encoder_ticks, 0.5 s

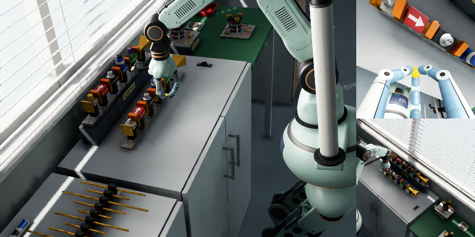R joints -11 18 101 -2 54 102, 461 87 129, -1 0 -100, -1 -100 0, 12, tips 0 -14 146, 12 7 146, -13 7 146. Torso joints 272. Base. Camera -125 1326 1002, 33 -74 -58, -93 -35 -9
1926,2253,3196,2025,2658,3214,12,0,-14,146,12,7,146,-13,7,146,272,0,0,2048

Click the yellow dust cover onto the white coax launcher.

1836,2412,2926,2020,2770,3298,1,0,-7,143,1,1,140,-1,1,140,272,0,0,2048
